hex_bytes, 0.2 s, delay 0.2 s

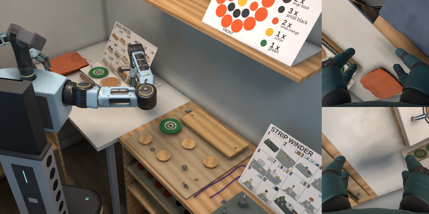R -117 1117 1560, -1 100 1, -16 -1 99, 112, tips 18 -66 131, 19 66 131, -19 66 131, -19 -66 131. L -656 1097 1702, 31 95 -3, -93 31 19, 77, tips 19 47 131, 19 -47 131, -19 -47 131, -19 47 131. Base. Camera 1257, 1 63 78, 100 -1 0

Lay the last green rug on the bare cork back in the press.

70455B8038077FA5DA0008008008008008008008008008008008008008008008008008008004F3800800800800800800800800800800800800800800800
